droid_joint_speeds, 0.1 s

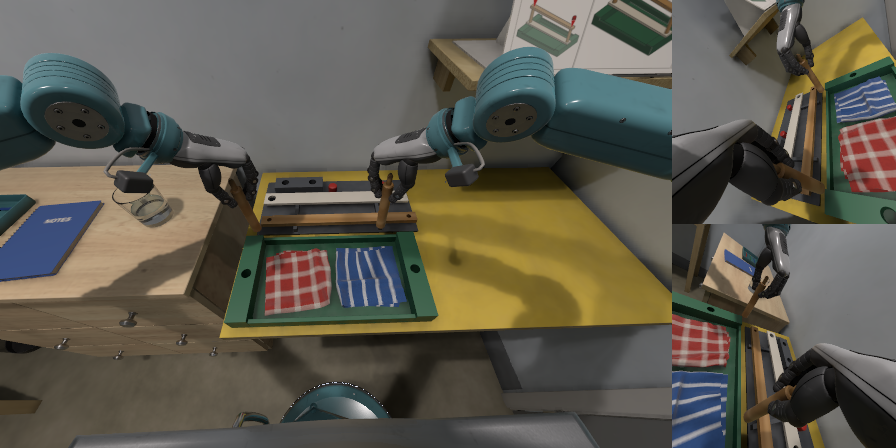R joints 103 49 -82 121 79 -63 26, 489 -109 178, 1 0 -100, 66 75 1, 13, tips 14 32 124, 21 59 126, 4 61 126. L joints 110 59 -90 120 88 -58 14, 490 164 178, 1 0 -100, -65 76 0, 14, tips 15 -29 125, 20 -59 125, 4 -58 125. Torso joints 211. Base. Head -2 52. Camera 185 -3 477, 62 -2 -79, -4 -100 0

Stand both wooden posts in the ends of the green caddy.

[-0.13, 0.77, 0.16, 0.59, 0.45, 0.13, -0.67, 1.00, 0.000, 0.000, 0.000, 0.000, 0.000, 0.000, 0.000, 0.000, 0.000, -0.07, 0.40, 0.11, 0.53, 0.24, 0.00, -0.36, 1.00, 0.000, 0.000, 0.000, 0.000, 0.000, 0.000, 0.000, 0.000, 0.000, 0.000, 0.000, 0.000, 0.00, 0.00, 0.00]
